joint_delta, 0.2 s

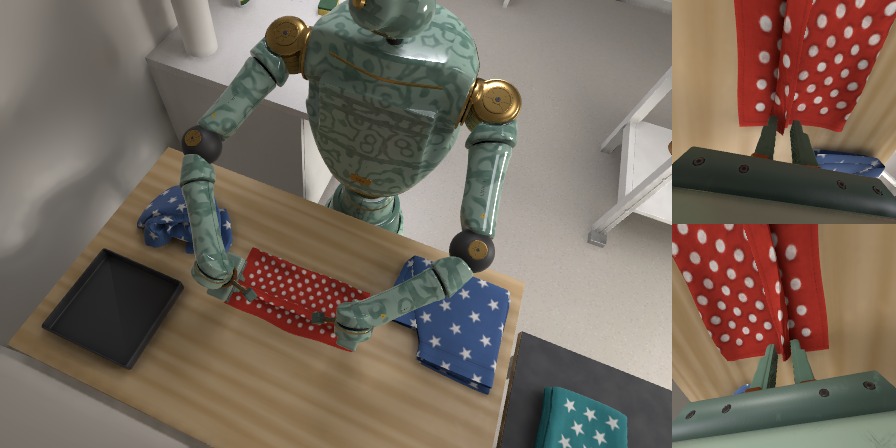R joints 72 25 -86 61 114 -102 -22, 512 -201 27, -24 0 -97, 97 0 -24, 20. L joints 71 17 -86 61 113 -104 -14, 500 129 26, -24 1 -97, -97 0 24, 20. Torso joints 359. Base. Camera 827 155 1090, -48 -15 -86, -38 92 5

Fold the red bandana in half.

R500500500501501499501500 L499497500494500500497506 B500500500
